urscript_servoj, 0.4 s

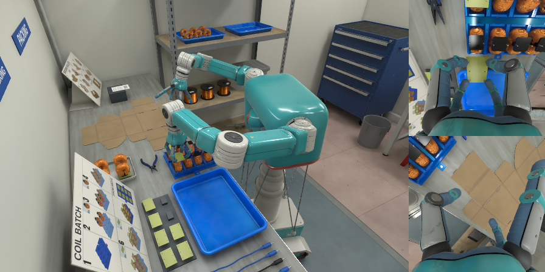R joints 89 61 -51 108 -93 95 -39, 502 -195 1007, 36 10 -93, 27 -96 0, 75, tips 0 -44 123, 96 0 108, 0 44 123, -96 0 108. L joints 99 45 -75 86 -79 93 -56, 508 136 928, -1 1 -100, -47 -88 0, 48, tips 0 30 123, 30 0 123, 0 -31 123, -32 0 123. Torso joints 322. Base. Camera 510 957 1604, -11 -81 -58, -99 15 -2
servoj([1.5510, 1.0560, -0.8855, 1.8933, -1.6309, 1.6666, -0.6797]) # right
rq_move(103) # right
set_thumb([0.000, -0.044, 0.123]) # right
set_index([0.096, 0.000, 0.108]) # right
set_middle([0.000, 0.044, 0.123]) # right
set_ring([-0.096, 0.000, 0.108]) # right
servoj([1.7326, 0.7861, -1.3014, 1.5037, -1.3710, 1.6279, -0.9735]) # left
rq_move(158) # left
set_thumb([0.000, 0.030, 0.123]) # left
set_index([0.030, 0.000, 0.123]) # left
set_middle([0.000, -0.031, 0.123]) # left
set_ring([-0.032, 0.000, 0.123]) # left
set_torso([0.322])
set_base([0.000, 0.000, 0.0000])

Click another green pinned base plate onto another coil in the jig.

rq_move(102) # right
servoj([1.7238, 0.6614, -1.3246, 1.3925, -1.4063, 1.5938, -0.9595]) # left
rq_move(189) # left
set_thumb([0.000, 0.025, 0.121]) # left
set_index([0.019, 0.000, 0.119]) # left
set_middle([0.000, -0.020, 0.120]) # left
set_ring([-0.020, 0.000, 0.120]) # left
set_base([0.000, 0.000, 0.0002])
